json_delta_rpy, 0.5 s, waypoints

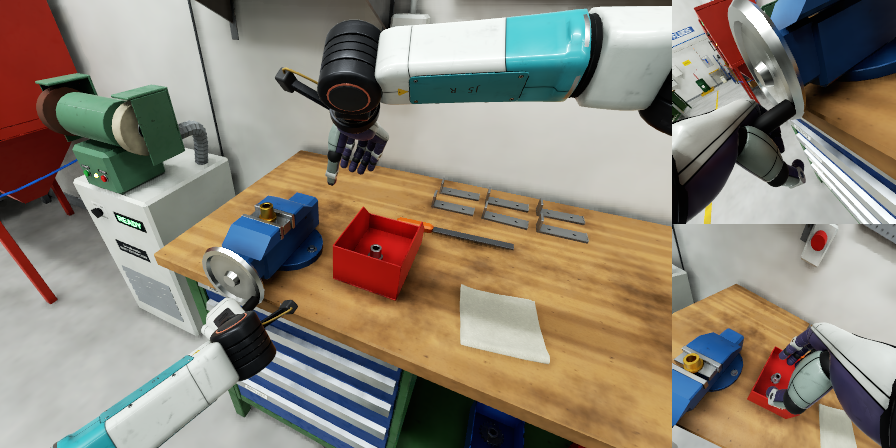R 597 -203 1189, 18 18 -97, 71 -71 0, 45, tips 15 17 122, 21 78 123, 4 78 123, -12 78 120, -27 80 107. L 572 11 879, 31 -17 -94, -85 -49 -19, 5, tips 21 -18 119, 20 -36 87, 5 -39 96, -11 -35 90, -22 -33 80. Camera 114 -29 1446, 77 -26 -59, -32 -95 0

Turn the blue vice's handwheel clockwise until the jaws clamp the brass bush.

{"right": {"position": {"x": 1.2, "y": 0.4, "z": -0.6}, "rotation": {"roll": 0.0, "pitch": 0.1, "yaw": 0.0}, "thumb": {"thumb_x": 0.1, "thumb_y": 0.1, "thumb_z": -0.2}, "index": {"index_x": 0.4, "index_y": 0.5, "index_z": 0.0}, "middle": {"middle_x": 0.0, "middle_y": -0.3, "middle_z": 0.1}, "ring": {"ring_x": 0.0, "ring_y": 0.1, "ring_z": 0.0}, "little": {"little_x": -0.4, "little_y": -0.8, "little_z": 0.1}}, "left": {"position": {"x": 0.7, "y": 3.2, "z": -7.4}, "rotation": {"roll": -0.6, "pitch": 0.4, "yaw": 0.0}, "grip": 0.27, "thumb": {"thumb_x": -2.7, "thumb_y": 0.3, "thumb_z": 0.8}, "index": {"index_x": 1.1, "index_y": -15.5, "index_z": 17.6}, "middle": {"middle_x": -0.6, "middle_y": -27.4, "middle_z": 20.3}, "ring": {"ring_x": -0.1, "ring_y": -25.2, "ring_z": 20.1}, "little": {"little_x": -2.6, "little_y": -20.2, "little_z": 16.8}}}
